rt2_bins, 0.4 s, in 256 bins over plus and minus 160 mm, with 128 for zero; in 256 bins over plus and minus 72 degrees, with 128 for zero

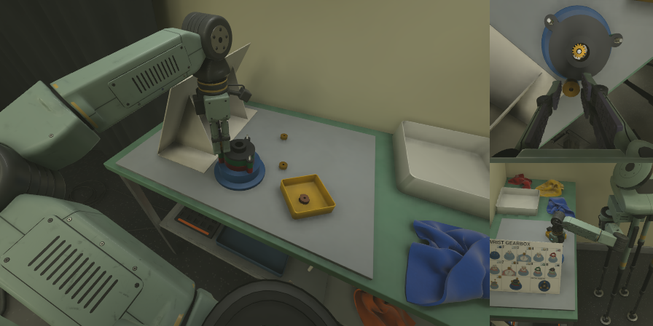R 602 217 129, 0 0 -100, -82 -58 0, 31. Base. Head 18 45. Camera 233 25 460, 67 22 -71, 31 -95 0

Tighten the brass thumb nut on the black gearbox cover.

0 128 128 128 128 128 136 211 128 128 128 128 128
